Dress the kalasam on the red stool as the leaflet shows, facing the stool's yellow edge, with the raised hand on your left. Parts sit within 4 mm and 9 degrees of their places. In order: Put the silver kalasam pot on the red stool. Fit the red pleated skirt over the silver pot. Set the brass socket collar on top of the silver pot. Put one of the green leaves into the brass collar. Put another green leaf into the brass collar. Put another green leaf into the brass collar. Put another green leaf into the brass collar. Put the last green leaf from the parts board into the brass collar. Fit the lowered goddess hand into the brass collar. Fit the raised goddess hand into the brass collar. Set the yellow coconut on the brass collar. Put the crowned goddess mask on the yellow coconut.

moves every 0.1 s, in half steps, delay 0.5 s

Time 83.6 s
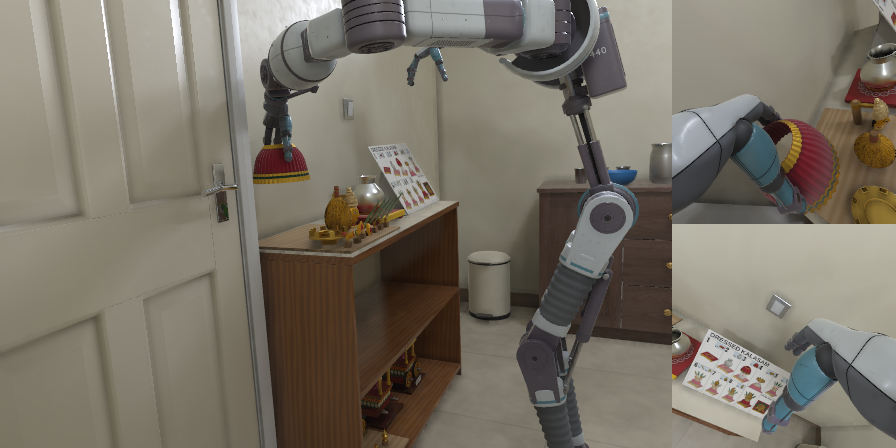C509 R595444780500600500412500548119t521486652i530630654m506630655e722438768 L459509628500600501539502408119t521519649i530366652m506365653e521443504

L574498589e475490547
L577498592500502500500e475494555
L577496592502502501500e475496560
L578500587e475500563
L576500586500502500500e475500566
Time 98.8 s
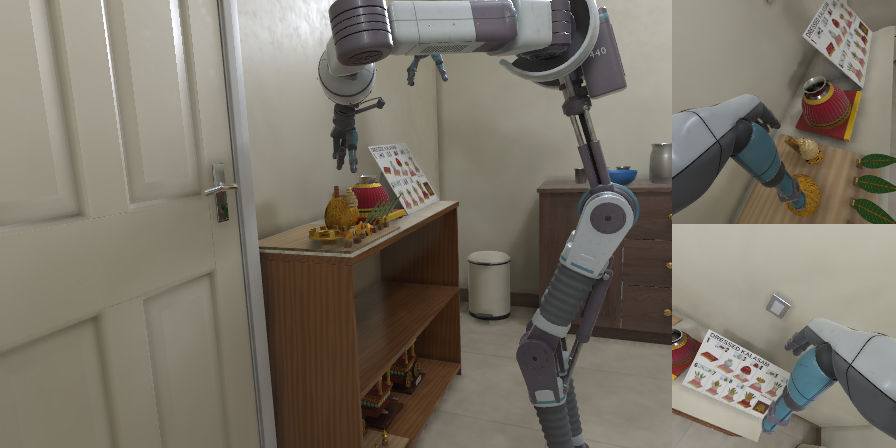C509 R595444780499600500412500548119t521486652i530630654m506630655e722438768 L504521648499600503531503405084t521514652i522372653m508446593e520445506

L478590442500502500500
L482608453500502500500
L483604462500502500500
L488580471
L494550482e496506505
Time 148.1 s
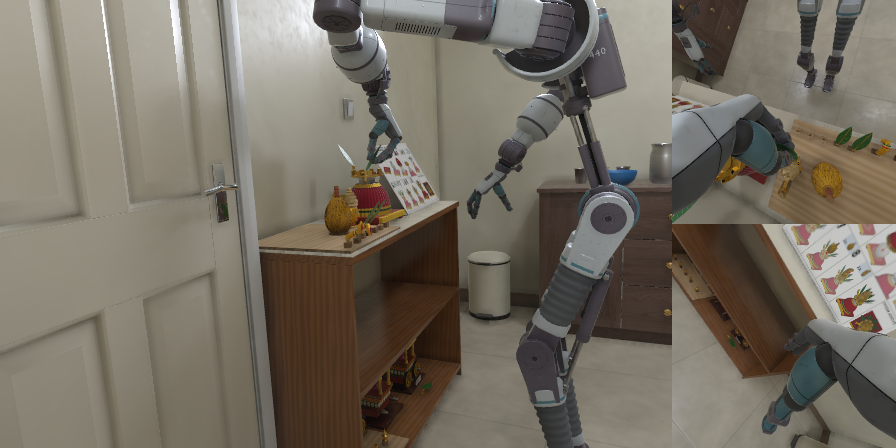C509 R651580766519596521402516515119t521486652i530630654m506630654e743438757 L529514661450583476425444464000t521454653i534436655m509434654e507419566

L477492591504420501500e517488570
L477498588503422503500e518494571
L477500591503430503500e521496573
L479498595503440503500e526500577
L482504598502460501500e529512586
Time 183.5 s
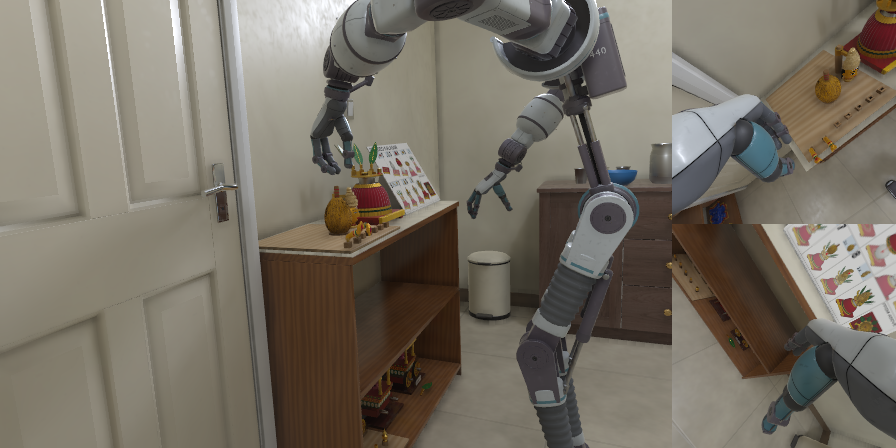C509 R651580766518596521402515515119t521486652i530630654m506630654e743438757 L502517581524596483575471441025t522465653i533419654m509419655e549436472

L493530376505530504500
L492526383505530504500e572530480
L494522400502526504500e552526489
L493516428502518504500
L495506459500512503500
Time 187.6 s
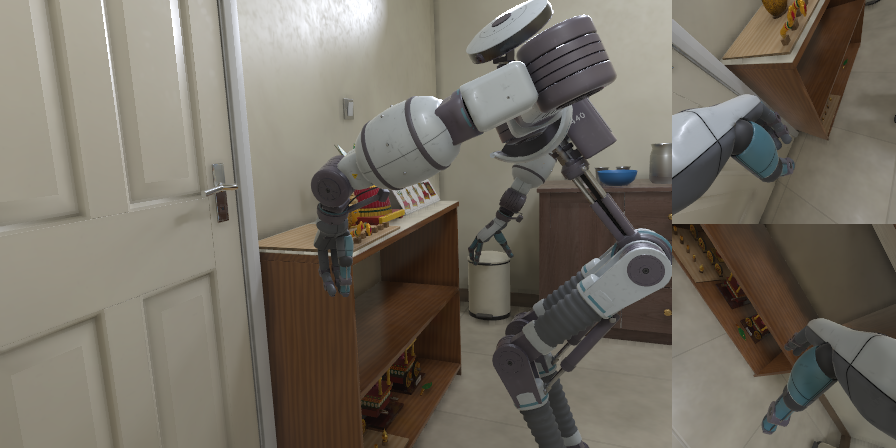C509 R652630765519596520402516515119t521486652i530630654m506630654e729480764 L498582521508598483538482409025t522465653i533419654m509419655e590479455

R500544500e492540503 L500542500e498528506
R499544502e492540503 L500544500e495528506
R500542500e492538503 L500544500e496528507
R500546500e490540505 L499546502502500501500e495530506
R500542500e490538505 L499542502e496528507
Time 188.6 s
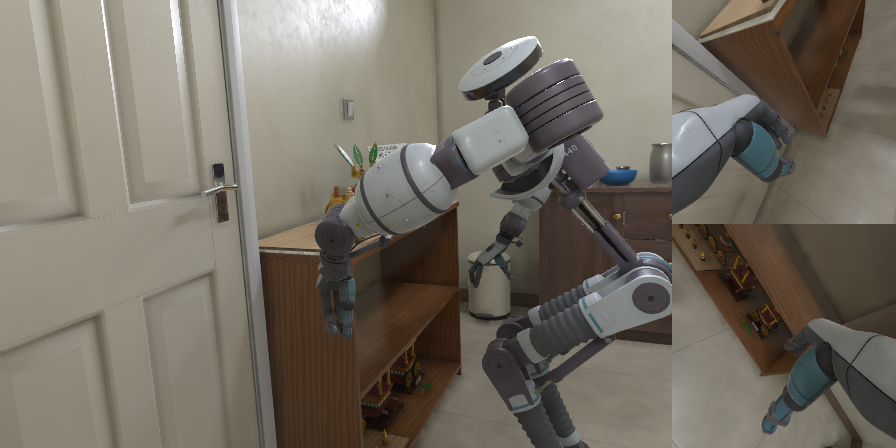C509 R652655765519596520402516515119t521486652i530630654m506630654e724501766 L498606521508598484538482409025t522465653i533419654m509419655e586494459

R500538500e489532504 L500536500e496526507
R500536500e490532502 L500536500e498526509
R500538500e490534502 L499538502e498528509
R497538500e490534502 L500538500e499528510
R497532500e492530501 L500534500e502528510
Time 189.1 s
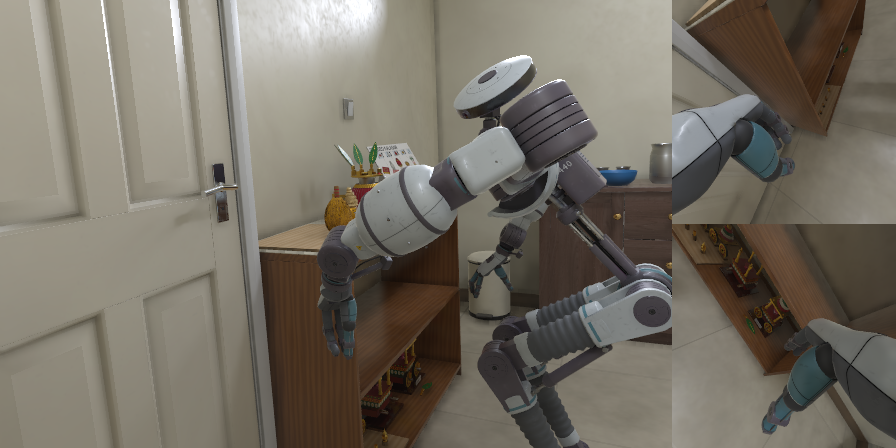C509 R651666766519596521402516515119t521486652i530630654m506630654e722511767 L498617521508598484538482409025t522465653i533419654m509419655e585501461

R500526500e493522499 L500526500e503524508
R500518500e494516500 L498518499e502516507
R500512500e496510502 L500512497499502502500e500506506
Re496506502
R500504500 L502504501500500500500
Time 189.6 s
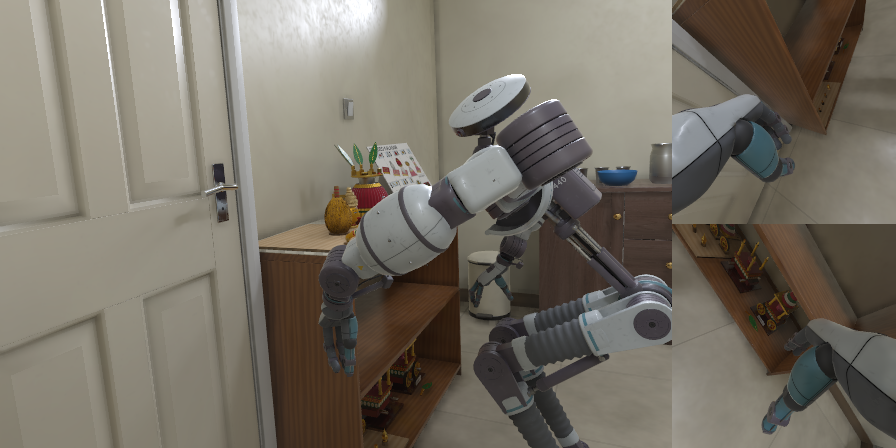C509 R651675766519596521402516515119t521486652i530630654m506630654e720518768 L498626521507598484538482409025t522465653i533419654m509419655e585507463

hold
hold
hold
L500500500
Ri498500500m500488500
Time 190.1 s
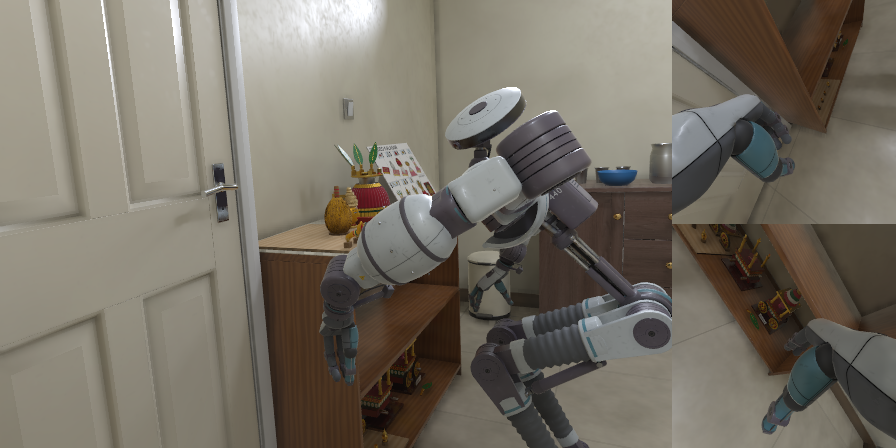C509 R651679766519596521402516515119t521486652i530630654m506630654e718522768 L497630521507598484538482409025t522465653i533419654m509419655e585511464

Ri495500500m500459491
Ri493500499m501434465
Ri494500499m502442445
Rm500471454
Rm500491478
Rm501497492
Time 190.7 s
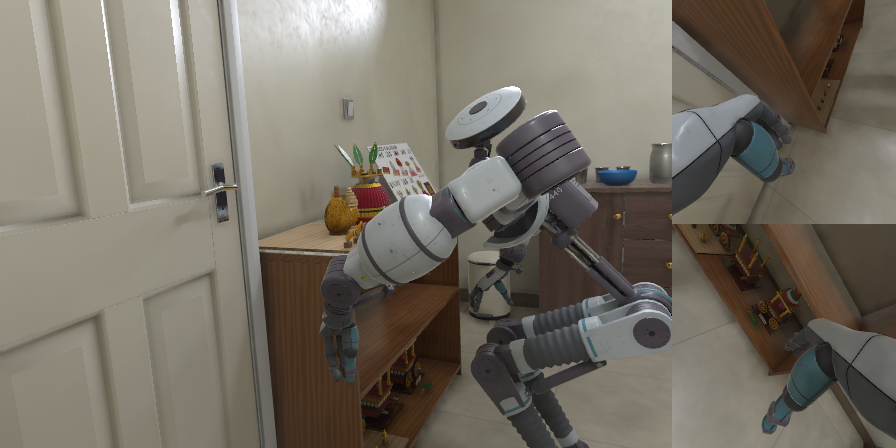C509 R651679766519596521402516515119t521486652i529630654m506627655e718522768 L498630521507598484538482409025t522465653i533419654m509419655e585511464

Rm501498494
hold
hold
hold
R491512495499502502500t500503501i500490502
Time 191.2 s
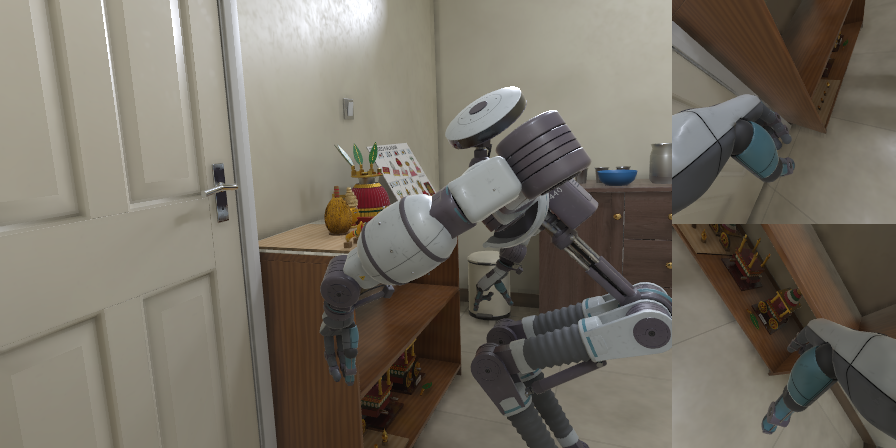C509 R651679766519596521402516515086t521486652i522629653m508556598e718522768 L498630521507598484538482409025t522465653i533419654m509419655e585511464

R478526489498506506500t500506501i500487502
R459546478495512509500t500509501i500486501
R445562469492516512500t500510500i500488500
R438574465490518512500t500510500i500489500
R433576464491518513500t500510500i500489500
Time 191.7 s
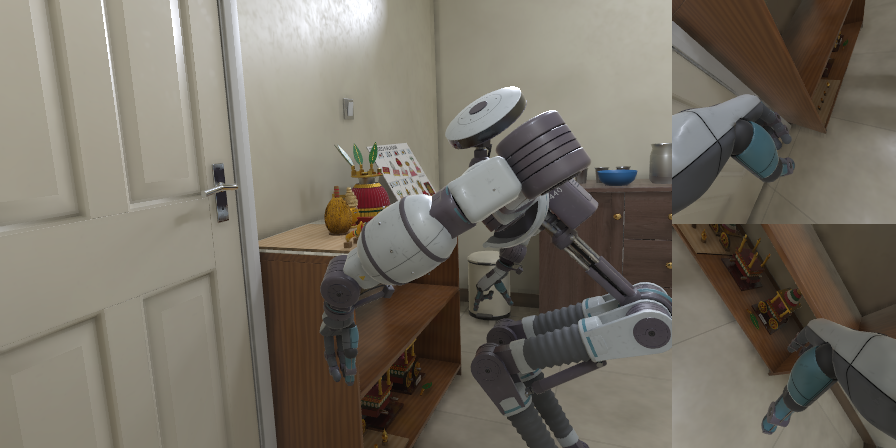C509 R651679766519596521402516515085t521486652i522629653m509554593e718522768 L498630521507598484538482409025t522465653i533419654m509419655e585511464

R433578461491518513500t500510500i500490500
R434576460491518513500t500511500i500490500
R433576461490518515500t500511500i500489500
R433576461490520515500t499512500i500489500
R433578461491520513500t500511500i501489500
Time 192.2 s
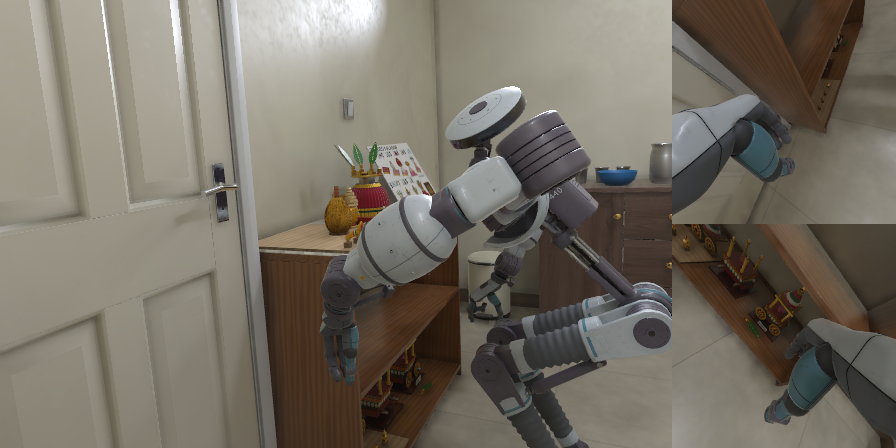C509 R639693759512598513404509525062t522499653i522609654m509554593e713540774 L498630521507598484538482409025t522465653i533419654m509419655e585511464

R436578461491518513500t500510500i501489500
R435576463493518515500t500510500i500496500e444600492
R435576463493520515500t500510500i500496500e444598486
R435574463491518513500t500510500e447596479
R442570463492516512500t501505499i501492499m500500499e455588472
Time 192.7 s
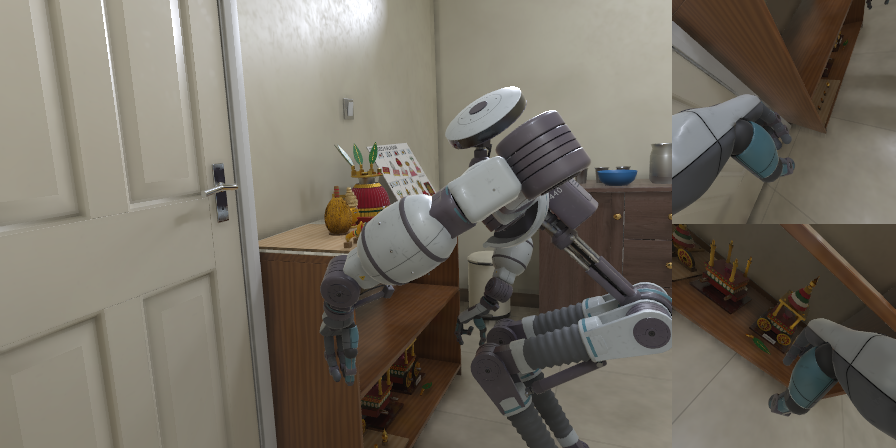C509 R619716747500600501410499543035t521517653i522590654m509554593e697573779 L498630521507598484538482409025t522465653i533419654m509419655e585511464

R455552472495512509500t500499500i500499500m500500501
R470532482496508507500t500501500m500500501
R488516492t500504499i500497499m500500501
R497506497500502500500t501517496i502484496m500500497
Rt500501500i500501500m500500499
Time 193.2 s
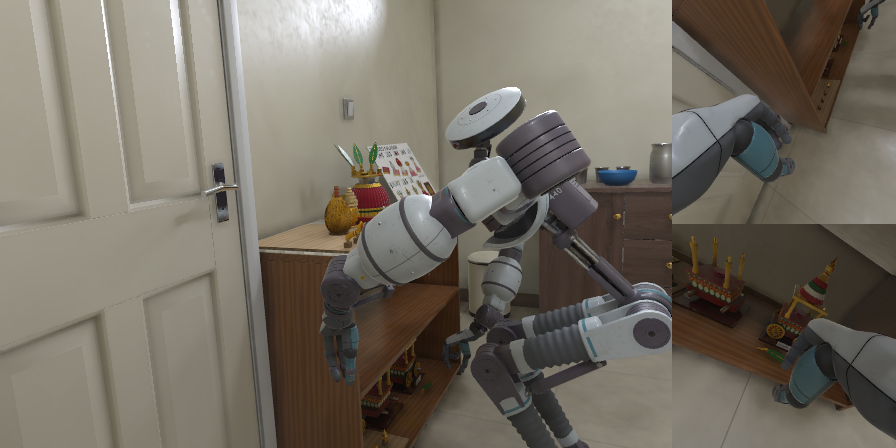C509 R603734738488599494418493557017t521531653i523582655m509554593e685594775 L498630521507598484538482409025t522465653i533419654m509419655e585511464

Rt500504500i500498500m500500499
Rt499493502i498510502m500500502
Re515504495
Re530508486
Re537512481 L500500500
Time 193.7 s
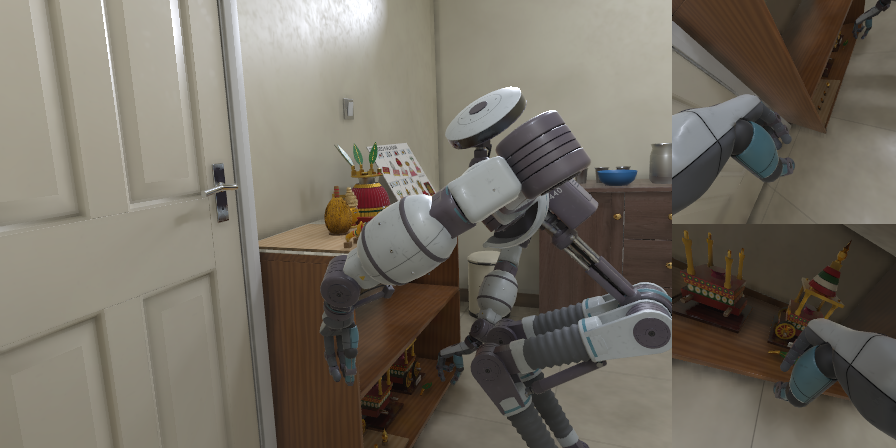C509 R595742733483598492423491563000t522542651i525571652m509554591e680605771 L498630521507598484538482409025t522465653i533419654m509419655e585511464

Re537512479
Re535514477
Re536514476
Re536514476
Re535514475
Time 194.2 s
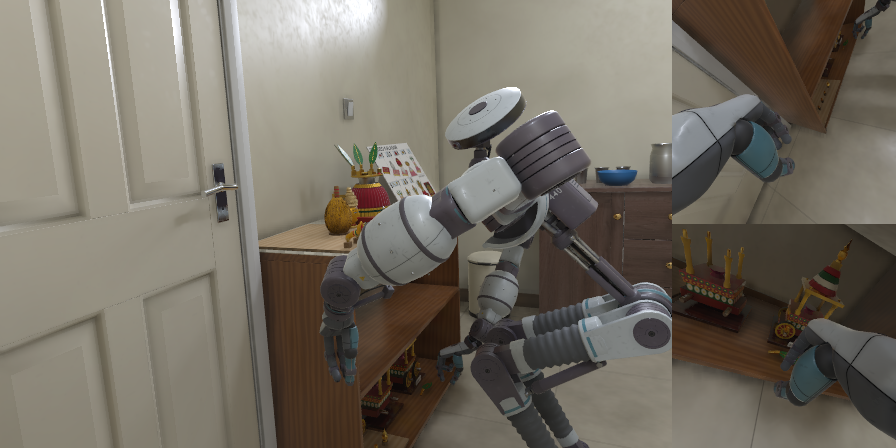C509 R596742734483598492423492563011t521536653i523580654m509554593e685606769 L498630521507598484538482409025t522465653i533419654m509419655e585511464

Re535514472
R500500500e536516470
Re534516469
R500500497e533518468
Re534516466
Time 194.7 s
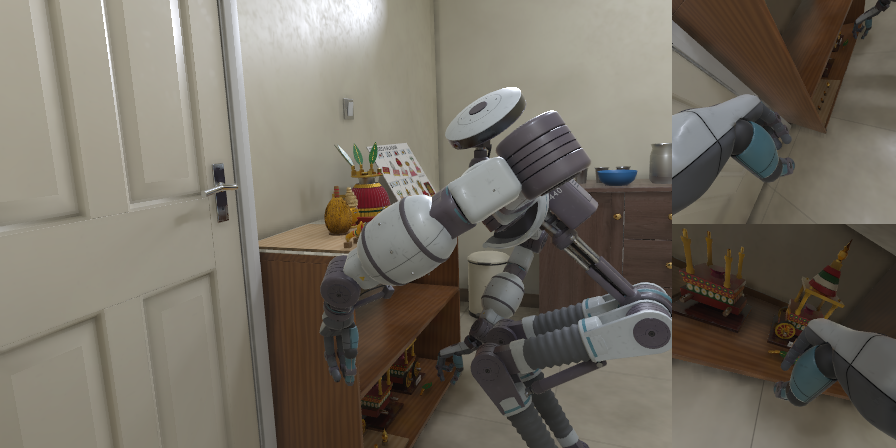C509 R596742734483598492423492563012t521535653i523581654m509554593e693609764 L498630521507598484538482409025t522465653i533419654m509419655e585511464

Re534518463
Re532520462
Re532520459
Re532520456
Re530520455
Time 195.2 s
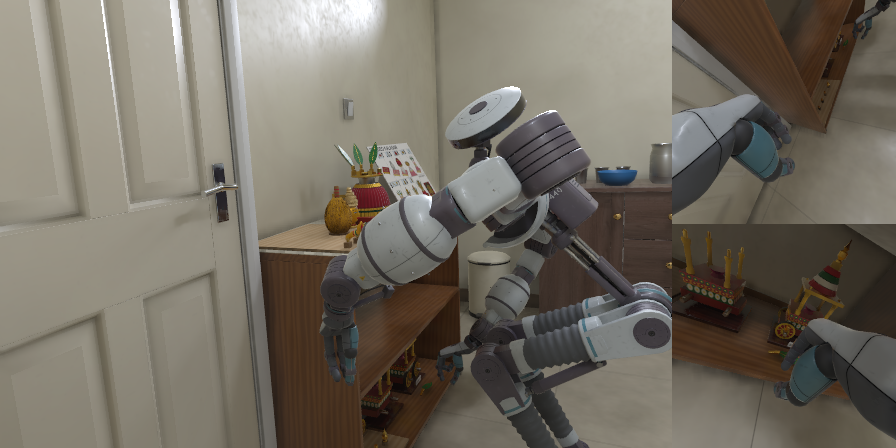C509 R596742733483598492423492563012t521535653i523581654m509554593e704614755 L498630521507598484538482409025t522465653i533419654m509419655e585511464

Re530522452
Re529522451
Re527522450
Re521520457
hold
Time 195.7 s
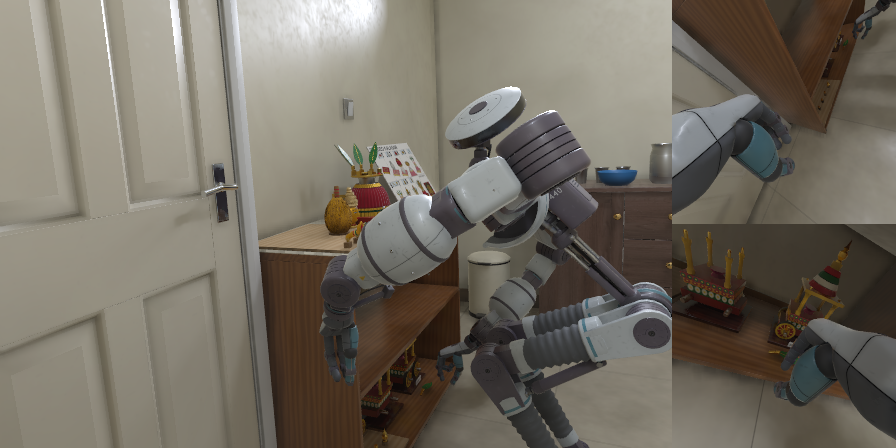C509 R596742733483598492423492563012t521535653i523581654m509554593e712619744 L498630521507598484538482409025t522465653i533419654m509419655e585511464

hold
hold
R492502503499500502500
R481504510
R467506517
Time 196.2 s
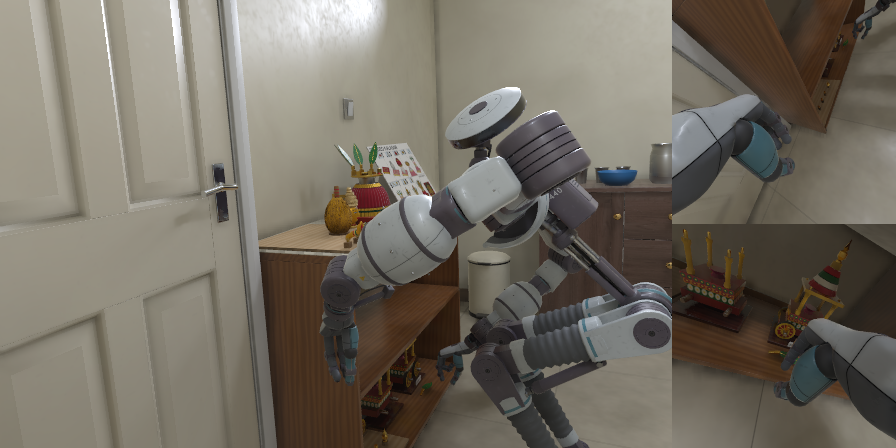C509 R596742733483598492423492563012t521535653i523581654m509554593e718624734 L498630521507598484538482409025t522465653i533419654m509419655e585511464

R455508522500498500500
R448510527
R444510529
R448510527500498500500e452514522
R455508525e456510520
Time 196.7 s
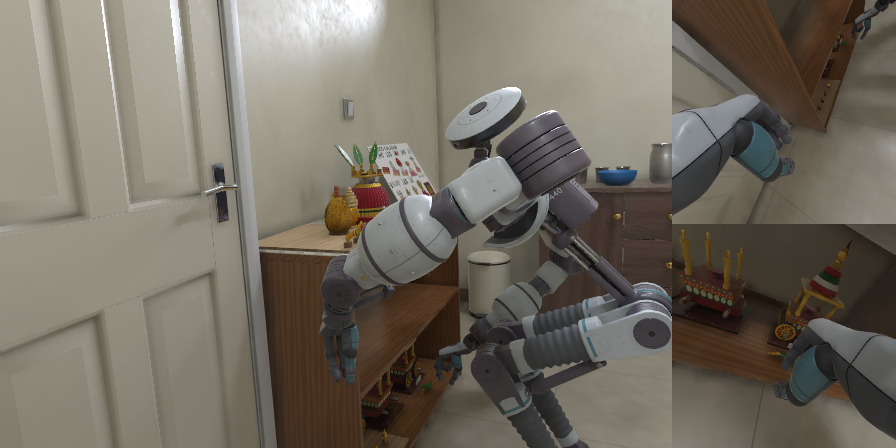C509 R594743735482598492423491563012t521535653i523581654m509554593e717625734 L498630521507598484538482409025t522465653i533419654m509419655e585511464

R463508521e466510513
R470506514e474510506
R481504510e483508504
R488504505e490504502
R495502503
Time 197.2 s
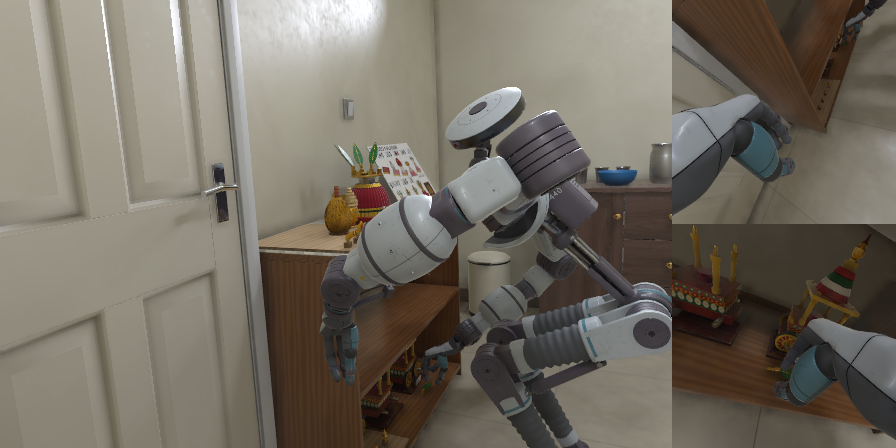C509 R580745741482598491422491562012t521535653i523581654m509554593e705629738 L498630521507598484538482409025t522465653i533419654m509419655e585511464

hold
hold
hold
R499506502
R499512502
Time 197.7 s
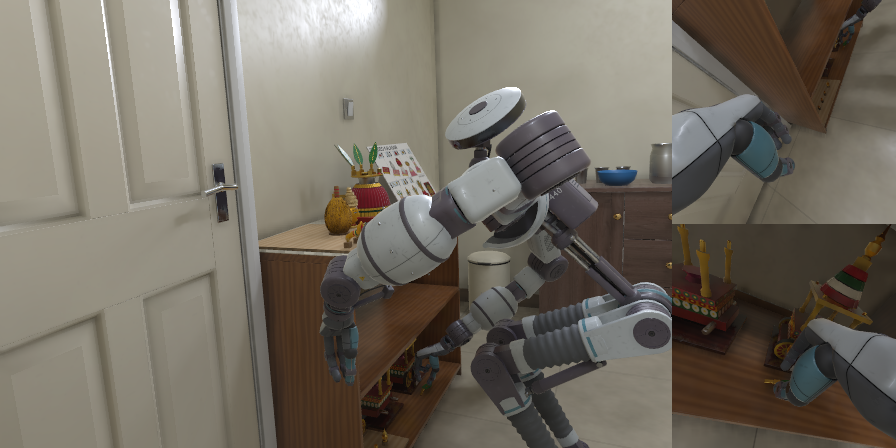C509 R573747745483598491422492562012t521535653i523581654m509554593e699632740 L498630521507598484538482409025t522465653i533419654m509419655e585511464

R496520502
R495526503500498500500
R496528505
R497526503
R497520500
R500512500
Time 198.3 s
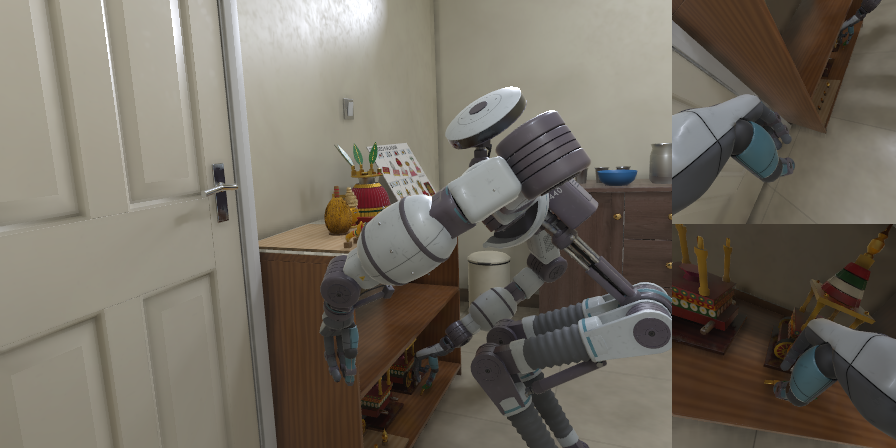C509 R573748745482598491422491562012t521535653i523581654m509554593e698632740 L498630521507598484538482409025t522465653i533419654m509419655e585511464

hold
R500502500
hold
hold
Ri500501501
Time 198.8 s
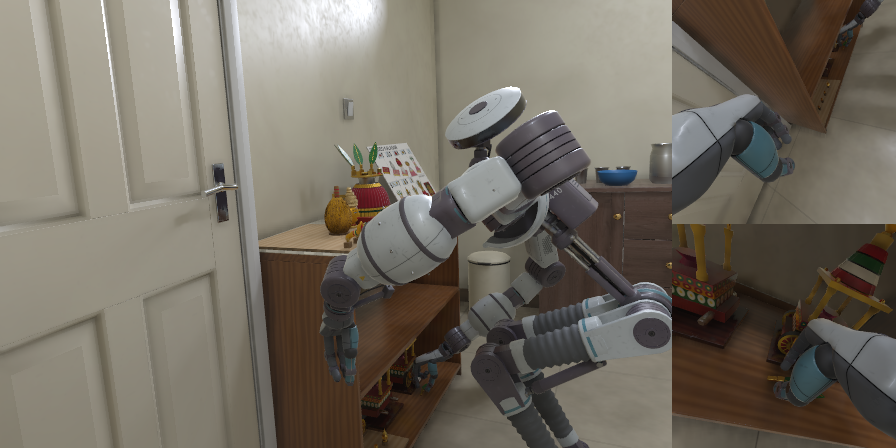C509 R572755746483598491421491561012t521535653i523581654m509554593e695636737 L498630521507598484538482409025t522465653i533419654m509419655e585511464

R500502500
R500504500
R500506500
R500506500i500499500
R500506500
R500506500
R500506500
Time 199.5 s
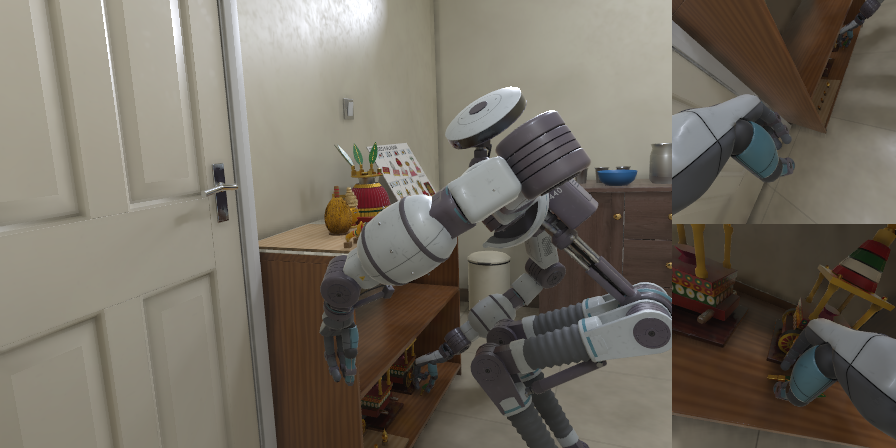C509 R572756746482598491421491561012t521535653i523582655m509554593e695637736 L498630521507598484538482409025t522465653i533419654m509419655e585511464

R500506500i500500499
R500500500
hold
Ri499502500
hold
